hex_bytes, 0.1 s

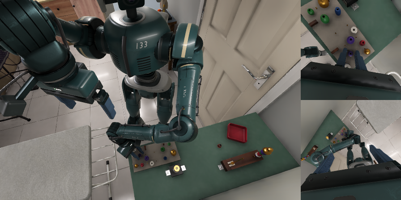R -174 288 180, 0 100 0, -96 0 29, 110. L -115 744 170, 40 87 -29, -58 0 -81, 25. Base. Camera 1609, -6 82 56, 100 8 0

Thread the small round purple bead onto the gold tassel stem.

800800800800800800000800800800800800800FFF800800800
